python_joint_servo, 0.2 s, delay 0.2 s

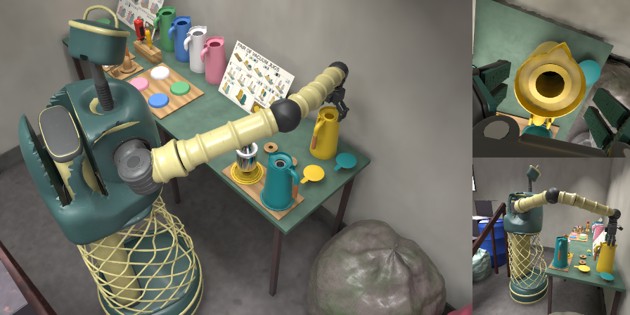R joints 106 14 53 57 -58 -73 16, 979 -95 252, 1 0 -100, 28 -96 0, 112. Torso joints 697. Base. Camera -87 -1253 1665, 30 59 -75, 89 -46 -1
arm.servo_j([1.848, 0.246, 0.930, 0.989, -1.016, -1.268, 0.287])
arm.gripper.move(0.112)
torso.move(0.697)
base.move(0.000, 0.000, 0.000)

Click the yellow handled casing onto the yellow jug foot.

arm.servo_j([1.816, 0.249, 0.944, 0.989, -1.046, -1.250, 0.296])
